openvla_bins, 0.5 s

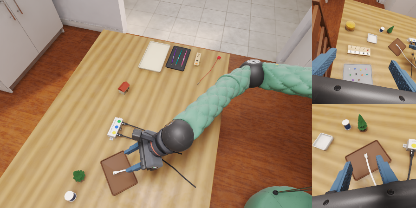R -86 185 655, -71 48 52, -17 -83 54, 50. L -7 432 296, -68 3 73, 41 -81 41, 110. Camera 769, 0 -54 -84

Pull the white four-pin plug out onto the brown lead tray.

done
